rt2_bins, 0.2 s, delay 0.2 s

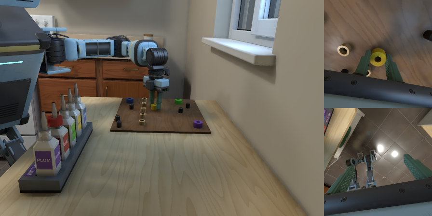R 358 -279 1041, 0 0 -100, 0 -100 0, 110. L 424 505 812, 0 1 -100, 99 -16 0, 32. Base. Camera 1062 -317 1153, -56 76 -32, 80 60 4

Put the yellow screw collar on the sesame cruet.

0 128 128 128 128 128 128 0 128 95 144 126 128 188 212 128 128 128
